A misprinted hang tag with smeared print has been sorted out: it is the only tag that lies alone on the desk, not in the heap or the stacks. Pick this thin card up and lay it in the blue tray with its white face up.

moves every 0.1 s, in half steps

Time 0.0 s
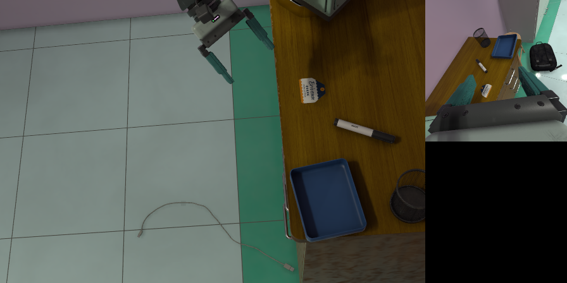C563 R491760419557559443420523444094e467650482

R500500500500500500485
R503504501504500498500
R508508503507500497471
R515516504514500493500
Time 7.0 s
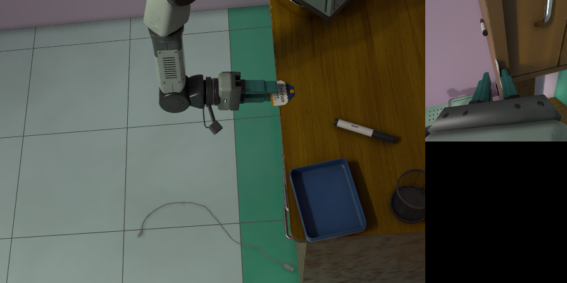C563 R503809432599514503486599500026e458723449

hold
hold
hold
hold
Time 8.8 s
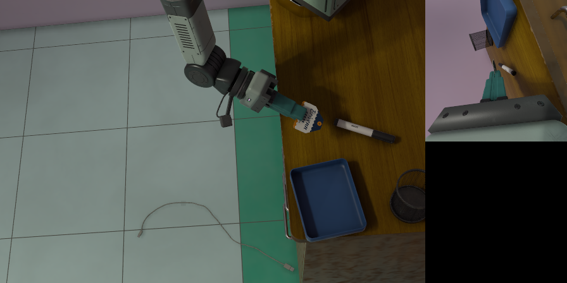C563 R517791403584534459473594522000e463692448

R521504419508534512500
R520504420507532514500
R520504420507532514500
R520504420508534512500
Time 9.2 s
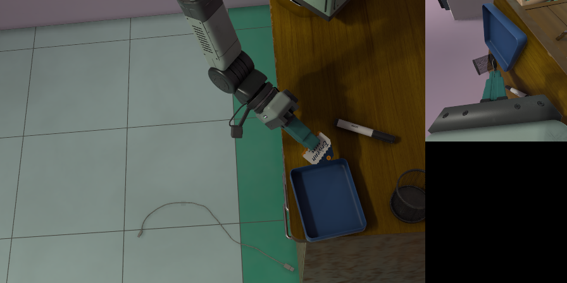C563 R522792385568545442471589534000e468689444

R521504419508534512500
R519504423506532513500
R518504425506532513500
R517502432506530513500
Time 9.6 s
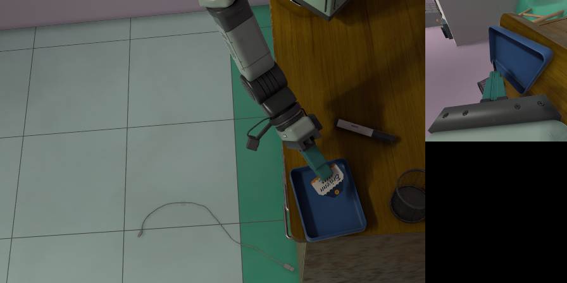C563 R527793368548554430473584546000e480687437

R511502448504522509500
R506502466503514505500
R502500481502508504500
R503500492
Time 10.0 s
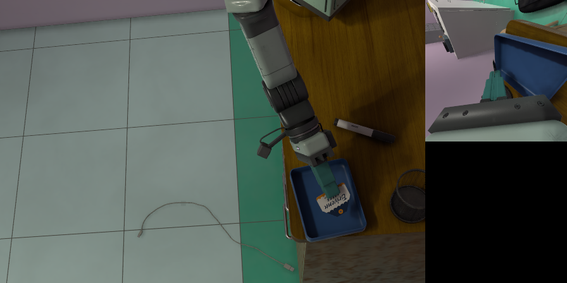C563 R529793360537558427475582552000e490685433

R501500497
hold
hold
R497512495498506501500
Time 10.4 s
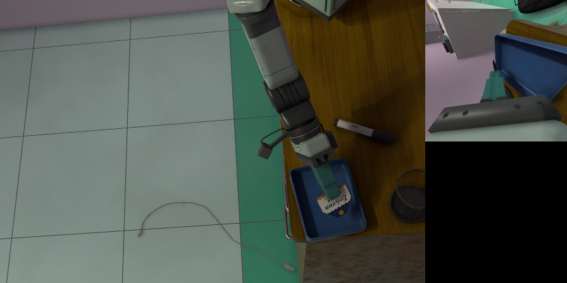C563 R529793360536558427475582552000e490685433

R498528490498510501500
R499538489500512500500
R499544489500512500500
R499534494
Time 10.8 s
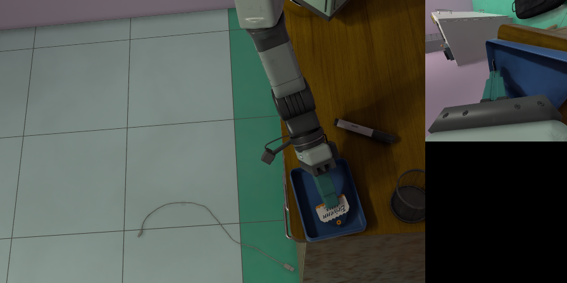C563 R528802357530557424479582553000e495692429

R499522498
hold
hold
hold
R500500500500500500526
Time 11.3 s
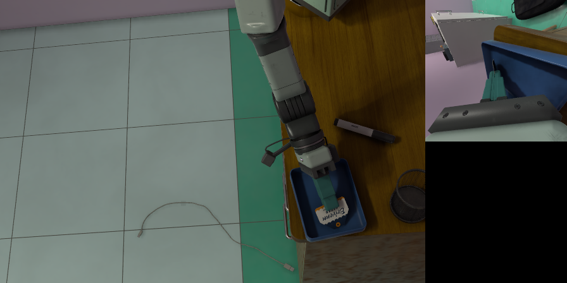C563 R528803357529557423479582553000e495694428

hold
hold
hold
hold
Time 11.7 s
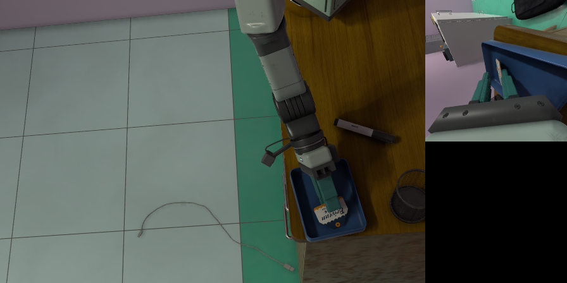C563 R528803357529557423479582553026e495694428

hold
R498500505
R494502516
R491502522
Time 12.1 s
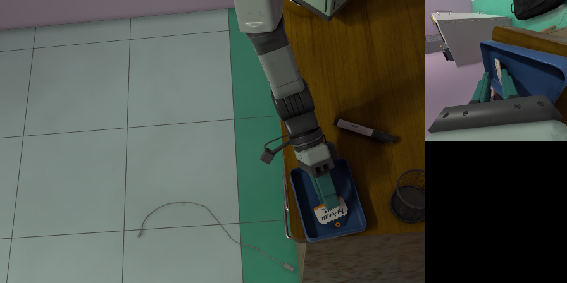C563 R527804359529557423479582553026e494694429

R490504525
R493496519
R496486511
R496470506500500500519
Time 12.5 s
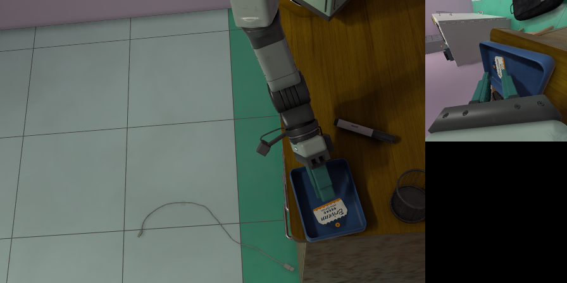C563 R526802363529557423479582553026e493692430

R496456511
R493442519500500500540
R490434529500500500533e500432529
R486430535500500500540
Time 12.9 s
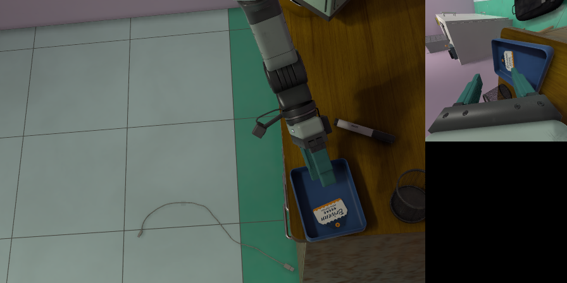C563 R524788368529557423479582553072e492680434

R485430538500500500529
R488438535
R490452527
R494470516
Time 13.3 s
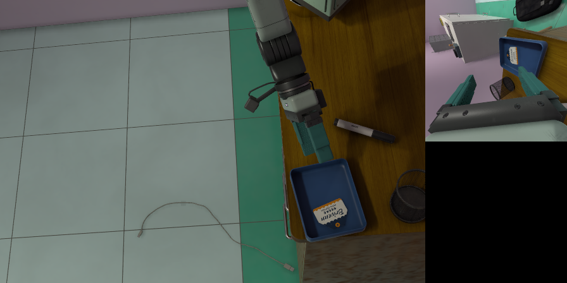C563 R521776375529557423479582553094e491667443

hold
R500498500
R500500500
hold
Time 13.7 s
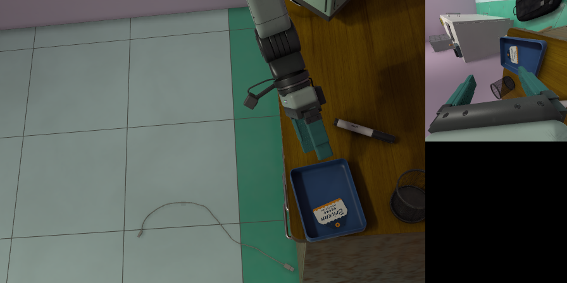C563 R521775375529557423479582553094e491665444

hold
hold
hold
hold
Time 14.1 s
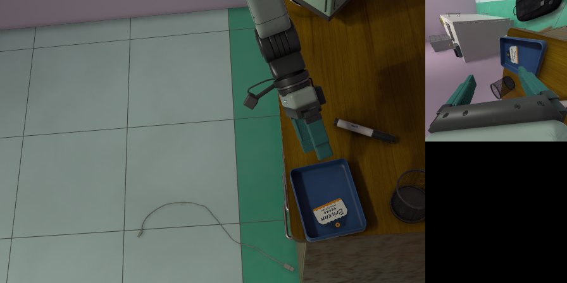C563 R521775375529557423479582553094e491665444

done
